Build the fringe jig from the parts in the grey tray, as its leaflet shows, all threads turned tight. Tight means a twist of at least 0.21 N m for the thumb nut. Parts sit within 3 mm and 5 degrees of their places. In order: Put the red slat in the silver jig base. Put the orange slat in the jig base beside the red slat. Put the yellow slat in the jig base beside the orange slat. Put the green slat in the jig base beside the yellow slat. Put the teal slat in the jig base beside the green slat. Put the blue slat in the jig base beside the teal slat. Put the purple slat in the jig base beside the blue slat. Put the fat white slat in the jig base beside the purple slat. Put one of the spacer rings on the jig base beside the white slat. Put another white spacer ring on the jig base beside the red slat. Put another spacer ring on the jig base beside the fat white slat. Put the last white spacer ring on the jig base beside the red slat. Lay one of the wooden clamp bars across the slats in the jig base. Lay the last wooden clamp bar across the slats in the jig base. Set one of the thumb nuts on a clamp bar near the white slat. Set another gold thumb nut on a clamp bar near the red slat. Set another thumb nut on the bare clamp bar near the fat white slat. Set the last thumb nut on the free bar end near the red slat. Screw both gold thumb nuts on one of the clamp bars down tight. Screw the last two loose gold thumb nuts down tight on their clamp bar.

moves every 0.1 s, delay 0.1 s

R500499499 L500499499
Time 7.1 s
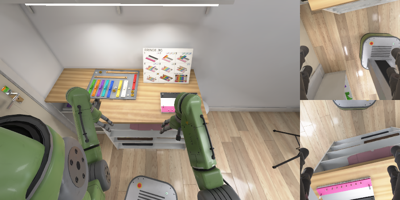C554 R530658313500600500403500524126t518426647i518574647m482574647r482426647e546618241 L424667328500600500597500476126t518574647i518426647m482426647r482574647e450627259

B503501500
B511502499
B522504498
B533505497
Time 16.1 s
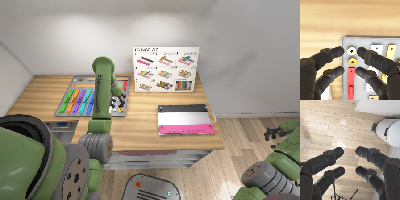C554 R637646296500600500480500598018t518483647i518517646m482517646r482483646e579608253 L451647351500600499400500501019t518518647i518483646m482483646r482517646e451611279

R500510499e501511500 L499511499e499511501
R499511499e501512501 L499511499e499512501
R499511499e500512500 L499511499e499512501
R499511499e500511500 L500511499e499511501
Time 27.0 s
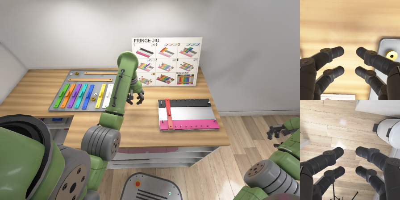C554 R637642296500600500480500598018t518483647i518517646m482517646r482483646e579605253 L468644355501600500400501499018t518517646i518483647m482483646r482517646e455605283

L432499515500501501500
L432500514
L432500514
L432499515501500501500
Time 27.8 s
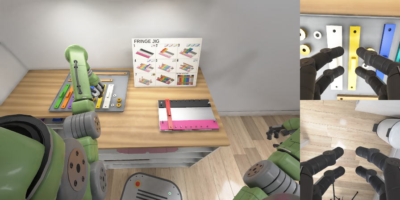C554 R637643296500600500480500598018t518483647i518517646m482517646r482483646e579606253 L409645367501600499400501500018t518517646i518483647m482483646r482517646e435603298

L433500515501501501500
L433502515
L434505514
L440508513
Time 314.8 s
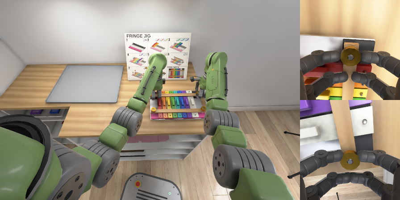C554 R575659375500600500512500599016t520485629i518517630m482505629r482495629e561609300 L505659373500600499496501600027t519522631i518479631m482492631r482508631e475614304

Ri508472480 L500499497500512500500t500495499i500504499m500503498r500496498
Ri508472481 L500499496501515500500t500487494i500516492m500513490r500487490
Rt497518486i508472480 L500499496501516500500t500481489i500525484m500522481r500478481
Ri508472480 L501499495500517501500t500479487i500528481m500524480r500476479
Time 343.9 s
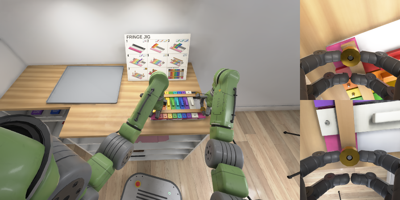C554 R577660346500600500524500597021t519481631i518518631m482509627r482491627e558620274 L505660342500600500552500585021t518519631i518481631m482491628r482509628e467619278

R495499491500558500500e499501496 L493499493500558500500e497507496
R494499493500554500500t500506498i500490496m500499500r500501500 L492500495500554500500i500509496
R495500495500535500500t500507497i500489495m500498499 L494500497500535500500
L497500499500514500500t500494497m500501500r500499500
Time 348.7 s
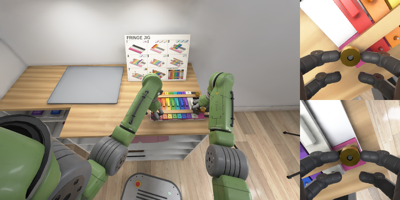C554 R571661343500600500593500463025t519480631i518521631m482520630r482481631e555612268 L498661341500600500577500436025t518520631i518479631m482481630r482519631e463615275

R499500499500506500500t500500499i500498499m500499500r500501499 L499499500500506500500t500500499i500502498m500501499r500499499
R499500500500509500500t500502498i500493497m500497499r500503498 L498500500500509500500t500497498i500506497m500504498r500496498
R498500500501514500500t500505497i500489495m500493497r500507496 L498500501500514500500t500493496i500510495m500507496r500493496
R497499501501524500500t500507496i500488494m500491495r500509495 L497499502500524500500t500492496i500511495m500508496r500492496
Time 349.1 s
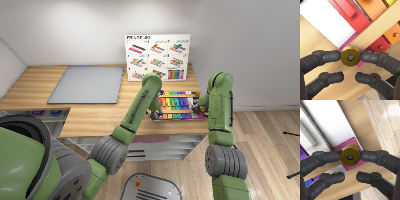C554 R570661343500600500587500450024t519480631i518520631m482515629r482486629e555613268 L498661342500600500567500425024t518520630i518481630m482486629r482514629e463616275

R495499502500535500500m500494496 L497499504500535500500t500491497i500512495m500507497r500493497
R495499505500547500500t500509496i500488495m500495498r500505498 L497499506500547500500
R495499506500556500500m500498500r500502500 L497499508500555500500m500502500
R496499508500560500500t500508497 L498499508500560500500t500492496
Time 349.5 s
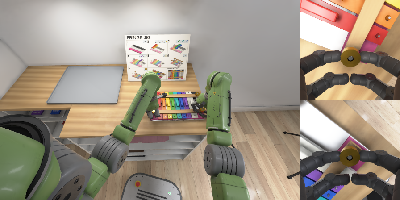C554 R568661345500600500541500409022t519481631i518519631m482508626r482493626e555616271 L497661344500600500510500401022t518520631i518481630m482493626r482507626e464618278

R497499509500561500500 L500499509500561500500
R500499509500561500500 L503500508500561500500e504501508
R502499508500561500500 L505499507500561499500
R504500507500561500500t500506497i500489496m500501501r500499501e502503507 L507499506500562499500i500511495r500500501e505500508
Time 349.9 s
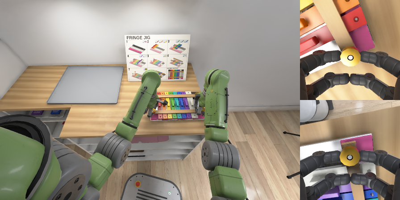C554 R568660349500600500456500410021t519482631i518519631m482508626r482493626e555619276 L498660348500600500430500428022t518519631i518481631m482492626r482507626e465619281

R506500506500562499500i500490496e502498504 L508499505500562500500t500493497m500499501r500501501e505501508
R507499504500562499500i500491496m500502501r500498501e501496504 L509499502500561500500i500510496e505500506
R508499503500561500500t499505498i500492497r500498501e502497503 L509499500500561500500t500494497i500509496r500501500e505500504
R509500501500561500500e503497503 L509499497500561500500m500498500r500502500e504500502
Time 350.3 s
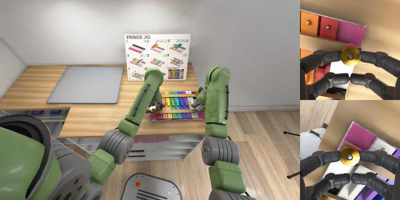C554 R571660351500600500403500476022t519481631i518519631m482509627r482492627e557617278 L502660349500600500400500508022t518519631i518481631m482492627r482508627e467619283

R509499499500561500500e503497502 L508499495500561500500i500508497r500502501e503501500
R508499496500561500500t500506497i500491496r500501500e503497501 L507499494500561499500m500498501e502501499
R508500494500561500500m500499500e502498499 L506499493500561499500i500509496m500501500r500500501e501501497
R506500493501562500500t501507497i500490496 L504499491500562500500t500493496i500510495r500498499e500500496
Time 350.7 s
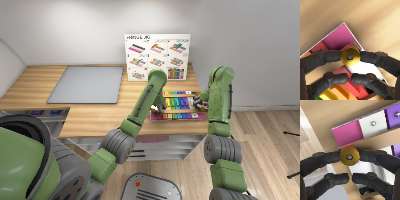C554 R574661350500600499413500550022t518481631i518519631m482510627r482491627e558617277 L505661347500600500434500575022t518519631i518481631m482490627r482510628e468619282

R505499492501562499500e501507498 L502499490500562500500t500494497e500500495
R503499490500561500500e501503498 L500499490500561500500r500499499e498501494
R501499490500561500500e501499497 L499499490500561500500i500510496e497500493
R499500490500561500500 L496499490500561500500e496500493
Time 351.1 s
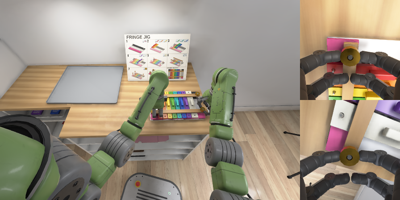C554 R577661347500600500494500600021t519481631i518519631m482509627r482492627e558619275 L505661343500600500526500597021t518519630i518481631m482491627r482508627e467620280

R497500490500561499500t499505497i500492496m500501500r500499500e500506497 L494499491500561500500e495500493
R495500491500561500500m500502500e499502498 L493499493500561500500i500509496m500499500r500501501e496503495
R494499492500557500500i500493497 L492499495500558500500
R495499495500537500500i500492497m500501500 L494499497500537500500t500495497i500508496r500502501
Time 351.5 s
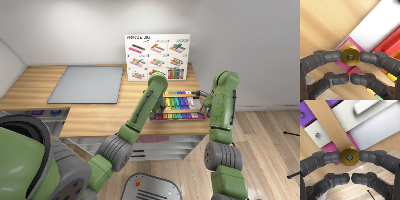C554 R576661344499600500564501576021t518481631i518519631m482510627r482491627e558621272 L504661341500600500585500552021t518519631i518481631m482491627r482509627e465621277

R497500498500515500500t500507497i500490496m500499500r500501500 L497499499500515500500m500499501
Ri500489495m500497499r500502499 Lt500496498i500507497m500498501r500502501
R499499499 Lt500497498i500505498m500496501r500503501
Rt500505497i500492496m500499499 Lt500498499i500503499m500497501
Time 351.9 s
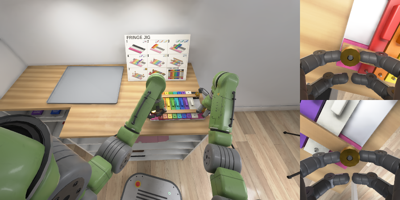C554 R575661343499600500580501560021t518482631i518519631m482509627r482492627e558622272 L503661340500600500595500531022t518519631i518481631m482490628r482510628e465622277

R500499499500498499500t500502499i500497499m500501500r500499500 L500499500500498500500t500499500i500501500m500501500r500500499
R500499500500495499500t500499500i500501500m500502501r500498501 L500499500500495500500t500501500i500500499r500499499
R501499501500484500500t500499500i500501500m500503501r500497501 L502499500500484500500i500499499m500501499r500500499
R502500502500471500500t500498500i500501500m500504501r500497501 L503500501500471500500t500502499i500499499m500499499r500501500
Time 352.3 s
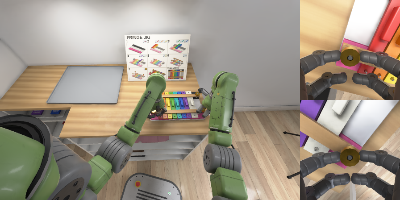C554 R575661343500600500574500568025t518480631i518521631m482510627r482491627e558621272 L503661341500600500591500541025t518521631i518480631m482489628r482511627e466621277

R504500505500456500500t500498499i500502499m500504500r500497500 L505500503500456500500t500502499i500498500m500497500r500503500
R504499507500446500500t500495500i500503500m500505500r500495500 L506500505500445500500t500504499i500496500m500495500r500504500
R503498508500440500500t500496500i500503500r500496500 L505499506501440500500t500503500
R500499508500438500500t500499500i500501500m500505501r500493501 L503499507501439500500t500501500i500499500m500494501r500506501
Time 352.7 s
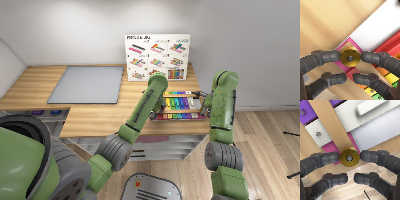C554 R577661346500600500522500598030t518477630i518523631m482514627r482487627e558618274 L505661342500600500551501586031t518524630i518477631m482486628r482514627e467616279

R498499508500438500500t500502500i500498500m500505502r500493502 L501499508501439500500t500498500i500502500m500494502r500506502
R496499508501439500500m500505503 L499499509500439499500r500505502
R494499507501439500500t501502500r500496502 L497499508500438499500m500497502r500503502
R492499506500438500500 L495499508500438500500t500499500m500498501e500493505
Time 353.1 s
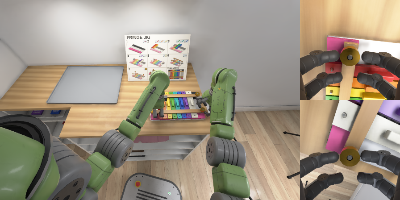C554 R575661350500600500430500571028t518478631i518522631m482520630r482480629e558614276 L505661346500600500456500590028t518522630i518478631m482480630r482520630e467611280

R491499504500438500500e498492503 L493499506500439500500r500501501e500498505
R491499502500439500500m500501500e498499502 L492500505500439500500e499499503
R490500499500439500500e498504501 L490501502500439500500e497500501
R490499498500439500500e498503501 L490499501500438500500e497502500
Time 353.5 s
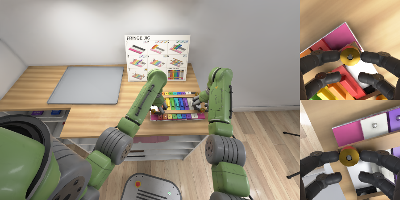C554 R572662351500600500400500491027t519478630i518522631m482521630r482479630e557613277 L502662349500600500403500524028t518522630i518478631m482479630r482521630e466611281

R490499495500438500500e498503500 L490499499500438500500e497503499
R492499494500438500500 L491499497500439500500e497503498
R493499492500439500500e498496497 L491499495500439500500e496503496
R494500490500439500500e498500497 L492499493500439501500e496504495
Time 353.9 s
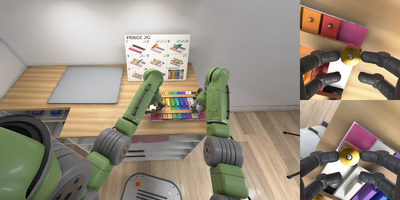C554 R569662349500600500443500418027t519478630i518522631m482521630r482479630e555613274 L499662348500600500420500440028t518522630i518478631m482479630r482521630e465613280

R497499490501438500500e499504496 L494500491500438501500e497505494
R499499490501438501500e500504496 L496499490500438500500e497505493
R501499489500439500500e501503497 L498499490500439500500e497504493
R503500489500439500500e500503497 L500499490500439500500e498504494
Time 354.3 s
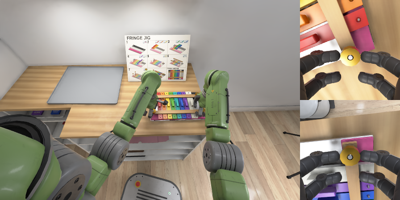C554 R568661345500600500528500404027t519478630i518522631m482521630r482479630e555614271 L497661345500600500495500400028t518522630i518478631m482479630r482521630e463614277

R505499491500438500500e500502497 L502500490500438500500e499503495
R506500492500438500500e501502498 L503500491500438500500e499502495
R508499495500438500500e501501497 L506500492500439500500e501501497
R509499496500442500500e502501500 L507499493500443500500e501499498
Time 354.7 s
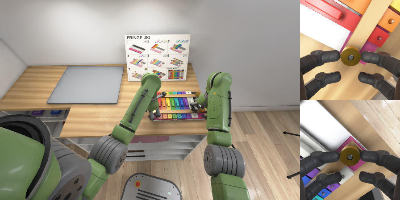C554 R570661343500600500592500460027t519478630i518522631m482521630r482479630e555615269 L498661341500600500574500433028t518522630i518478631m482479630r482521630e463615275

R506499498500463500500 L505499496500462500500e501499500
R502500499500485500500
R499500499
hold
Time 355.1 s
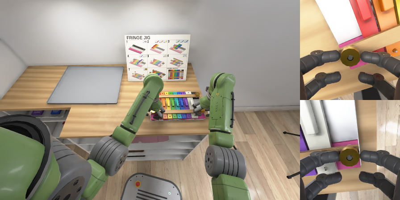C554 R572661342500600500600500493027t519478630i518522631m482521630r482479630e556615269 L500661340500600500592500461028t518522630i518478631m482479630r482521630e463614274

hold
hold
R500499499500502500500t500505500i500495499m500495500r500504500 L499500499500501500500t500495500i500505499m500504500r500495500
R500499499500503500500 L499500499500503500500
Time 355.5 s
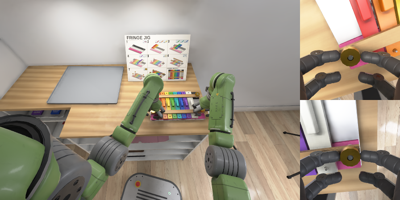C554 R572661342500600500600500492026t519479630i518521631m482521630r482480630e556615269 L500661340500600500592500460026t518521630i518479631m482479630r482520630e463615274

R499499499500505500500i500495499m500495500r500504500 L499500499500505500500t500498500i500505500m500504500r500495500
R499499499500506500500t500499500i500499500m500499500 L498499499500506500500t500501500i500499500m500504500r500496500
R498500499500509500500t500502498i500495498m500497498r500503499 L498499500500509500500t500499499i500504498m500502499r500497499
R498500500500514500500t500504497i500491496m500494497r500506497 L498500501500514500500t500495498i500508496m500506497r500494497
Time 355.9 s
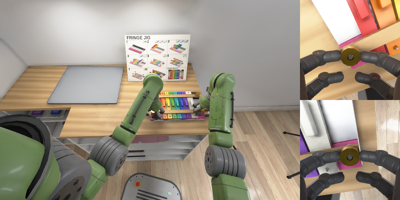C554 R572661342500600500598500480023t519481630i518519631m482516630r482484630e556616269 L499661341500600500586500449023t518520630i518481631m482484630r482514630e463615274

R496499500500524500500t500507496i500489494m500491495r500508495 L497500502500524500500t500493496i500511494m500508495r500492495
R494499501500535500500i500490495r500507497 L495499503500534500500i500510495
R493499503501546500500t500508497i500488495m500494498r500505498 L495499504500544500500t500492497i500512495m500506498r500494497
R493498505501553500500r500503500 L495499506500551499500m500503500r500497500
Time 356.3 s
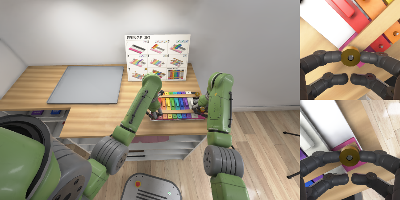C554 R570661343500600500580500440021t519482630i518518630m482508626r482491626e555618269 L497661342500600500557500418021t518519630i518482630m482492625r482507626e463617275

R494499506500557500500 L496499507500555499500
R496499507500558500500 L498499507500556500500
R497499508500558500500 L500500508501556500500
R499499508500557500500t500506497i500490496m500501501r500499501 L501500508500556500500t500494497i500510496m500499501r500501500e504500509
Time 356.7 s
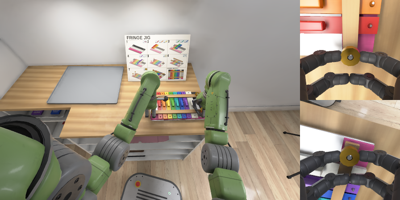C554 R568661347500600500500500400020t519482631i518518631m482507626r482492626e555621273 L497661346500600500472500404020t518519631i518482630m482492626r482506627e464620279

R501499508500558500500i500491496m500502501r500498501e502500510 L503499507500556500500t500495497i500508497m500498501r500502501e504498509
R503500507500558500500t500505498i500492497m500503502r500497502e501496505 L504499506500555500500t500495498i500507498m500497502r500503502e505499508
R505499506500558500500t499504498i500493497m500503502r500497501e501495503 L506499505501556500500t500496498m500497501r500503501e505502507
R506499505500558500500m500503501e502496504 L507500504501556500500i500507497e505501506
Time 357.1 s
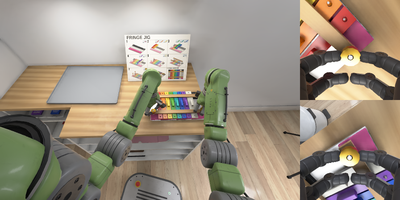C554 R569661350500600500427500432021t518481631i518518631m482509628r482489628e556620276 L499661348500600500412500453021t518519631i518482631m482489628r482509628e466619282

R507500504500558500500e502497504 L508500502500556500500e505502506
R508500503500558500500t500505498e502497503 L508500500500555500500t500495498e505501505
R508499501500558500500t500506497i500491496m500498499r500502499e502497503 L508500499500556500500t500494497i500509496m500502499r500498499e504501503
R509499499500558500500t501507497i500489495m500496498r500504498e502497502 L508500497500556500500t500493497i500510495m500503498r500497498e504500502
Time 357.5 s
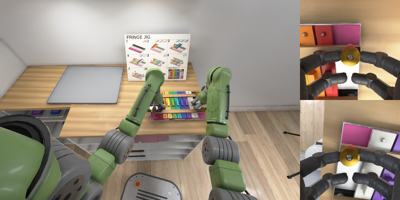C554 R573661351500600500400500508021t518481631i518518631m482510628r482489628e557618278 L503661349500600500405500530021t518519630i518482631m482489628r482509628e467619283

R509500497500558500500t500508496i500488494m500495498e503497501 L507500495500556500500i500511495m500504498r500496498e503501500
R508499495500558500500e502497500 L506499494500555500500e502501499
R506499494500555500500t500507497i500489495m500499500e502498499 L505499493500553500500e501502498
R505499493500549500500 L504500493500549500500m500500501r500500501e500500497
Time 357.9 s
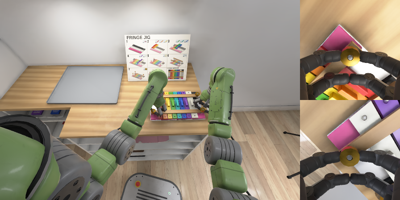C554 R575661350500600500429500571021t518482631i518518631m482507626r482492626e558618277 L505661347499600500445500584021t518518631i518482631m482492626r482507626e468620282

R503499494500540500500t500506498i500490496m500502501r500499501 L502500494500540499500e499499497
R501500495500530500500t500505497i500491496r500498501 L500499495500530499500t500495497i500509496m500498501r500502501e499498497
R500499496500517500500t500504498i500492497m500503502r500497502 L500499497500517500500t500495498i500508497r500502501e500499499
Ri500493497m500503501r500497501 L500500498t500496498i500507497m500497501r500503501
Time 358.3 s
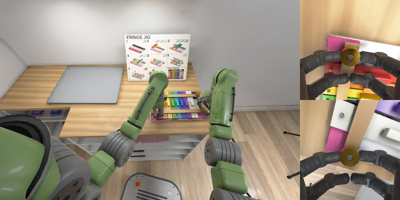C554 R577661348500600500468500595021t518482631i518519631m482509628r482490628e559619276 L506661345500600500487500599021t518518631i518481631m482491627r482508627e468619281

Rm500503501 L499500499500501500500
hold
Ri499492496m500500499 Lt500495498i500509497m500501500r500499500
Ri500493497r500501500 Lt500496498i500507497
R499500499500499500500t500501499i500497499m500499500 L499499500500499500500t500499499i500503499m500501500r500499500
R499500500500495500500t500499500i500501500m500501501r500499500 L499499500500495500500t500501500i500499500m500499500r500501500
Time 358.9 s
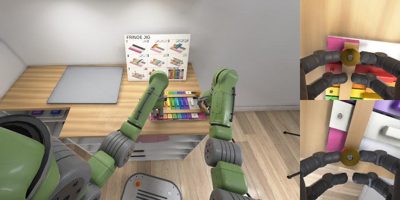C554 R577661348500600499467500594021t518482631i518519631m482510627r482489628e559619276 L506661345500600500487500599022t518519630i518481631m482490628r482509628e468619281

R498499501500484500500t500498500i500501500m500502501r500498500 L499500502500484500500t500502500i500499500m500497500r500503500
R497499503501473500500t500498500i500502500m500503500r500497500 L498500504500471500500t500502500i500498500m500496500r500504500
R497499504501468500500t500497500i500502500m500503500r500497500 L497499505500457500500t500502500i500498500m500496500r500504500
R497499503500468500500t500496500i500504500m500507501r500493501 L495499505501450500500t500504499i500496499m500495500r500505500
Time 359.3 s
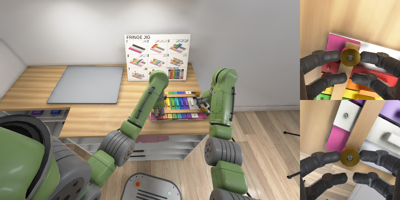C554 R576661349500600500444500583026t518479631i518521631m482512628r482487628e559618277 L505661346500600500459500591026t518521631i518479631m482487628r482512628e468617282

R496499503500468499500t500497500m500507502r500493502 L496499504501464500500i500496499
R496499502500471500500t500500499i500501499m500507502r500494502 Lt500501500i500498500m500495501r500506501
R497499500500481500500t500502500i500498499 Lt500499501i500501500m500496502r500505502
Rr500498501 Lt500498501i500503500m500496502r500505502
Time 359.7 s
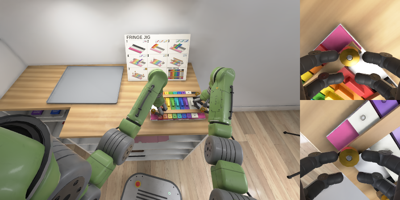C554 R575661350500600499414500552031t518477630i518524631m482520630r482480630e558616277 L504661348500600500426500567033t518524630i518475631m482482628r482517628e468615282

hold
Lt500499500m500498501r500502501
Rt500504500i500497500m500498500r500503500 Lt500495500i500502500m500502501r500498501
R500500499500501500500t500505500i500495500m500495500r500505500 L500500498500501500500t500494500i500505500m500504501r500496501
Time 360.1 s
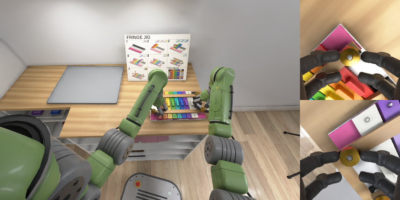C554 R574661350500600500413500549025t518480631i518521631m482520630r482480631e558616277 L504661348500600500426499567025t518520631i518479630m482480631r482520631e467615282

R500500500500502500500t500505500i500495500 L501499498500502500500m500505500r500495500
Rt500499500i500499500m500495500r500505500 Lt500501500i500499500m500505500r500495500
Ri500501499m500495500r500505500 L500500499i500499500m500505500r500495500
Rm500495500r500505500 Lm500505500r500495500
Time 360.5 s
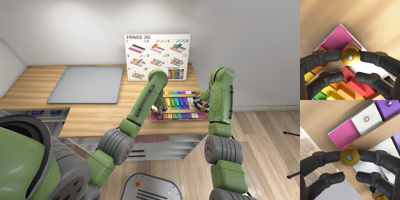C554 R575661351500600499414500551025t518479631i518520631m482514630r482486631e558616278 L504661348500600500427500569025t518520631i518479631m482486631r482514631e468615282

R500499499m500495500r500505500 Lm500505500r500495500
Rm500495500r500505500 Lm500505500r500495500
R500499499501501500500m500495500r500505500 L500499499500501500500m500505500r500495500
R500499499500504500500m500495500r500505500 L500499498500504500500m500505500r500495500
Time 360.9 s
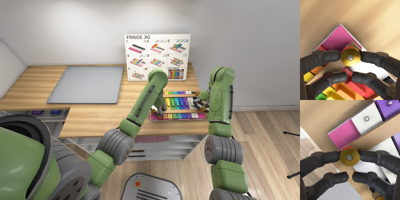C554 R575661351500600500414500551025t518479631i518521630m482509630r482491631e558616277 L504661348500600500428500569025t518520631i518479631m482491631r482509631e468615282

R501499498500508500500m500495500r500505500 L500499498500508500500m500505500r500495500
R501499498500513500500t500506498i500495498m500495497r500505497 L501499498500513500500t500490496i500512495m500510494r500491494
R501499497500517500500t500514493i500483492m500486489r500515489 L502499497500516500500t500483491i500522487m500519485r500482485
R502499497500518500500t500521488i500473484m500476480r500524479 L502500497500518499500t501479486i500529480m500525477r500475477
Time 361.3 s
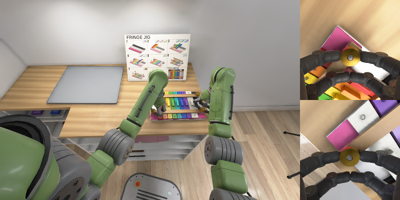C554 R575661350500600500424500565021t518481631i518519630m482506630r482494630e558617277 L505661347499600500440500580021t518518631i518482630m482494630r482506630e468616282

R501499497500519500500t500522486i500472482m500475479r500525478 L502499496500519499500t501480487i500527481m500524479r500476479
R501499497500519500500i500472482m500475480r500525479 L501499496500519500500t501479487i500529481m500525480r500475480
R501499497500518500500t501521487 L502499496500519500500
R501498497500518500500 L502499496500519500500t502480486
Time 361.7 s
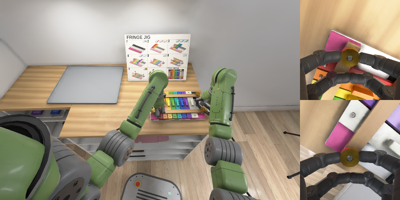C554 R576661349500600499446500584019t518483630i518518629m482505629r482495629e559619277 L505661346500600500467500594019t517517630i518482630m482495629r482505629e468617281

R501498497500519500500 L501499495500519500500
R500498497500519500500 L501499495500519500500
R500498497501519500500 L500499495500519500500
R500499497500520500500 L500499495500519500500
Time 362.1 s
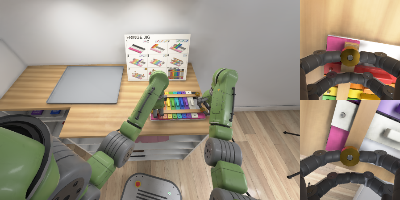C554 R577661348500600500470500595020t519483631i518518629m482505629r482495629e559620276 L506661345500600500492500600020t519518630i518482630m482495629r482505629e467619280

R500499497500519500500 L500499496500519500500
R499499497500515500500 L500499496500515500500
R499499498500510500500 L500499497500510500500
hold
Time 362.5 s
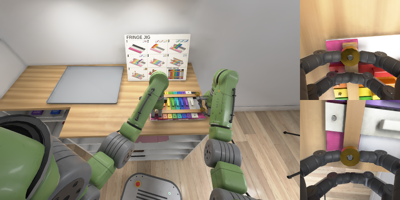C554 R577661347500600500485500599020t519483631i518519629m482505629r482495629e559621276 L506661344500600500509500600020t519518630i518482630m482495629r482505629e467620280

R499498499500503500500 L500499498500503500500
hold
hold
R500499500500504499500 L499499498500504500500
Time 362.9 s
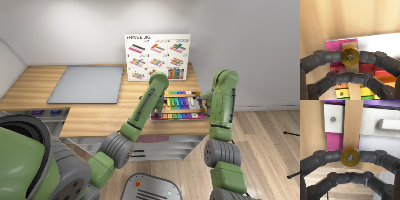C554 R577661347500600499487500599020t520483631i518518629m482505629r482495629e559621276 L506661344500600500511500599020t519518630i518482630m482495629r482505629e468620280

R500499499500507499500 L499499497500507500500
R501498499501510500500 L499499497500510500500
R502499498501512500500 L500499497500512500500
R503499498500510500500 L502499497500510500500
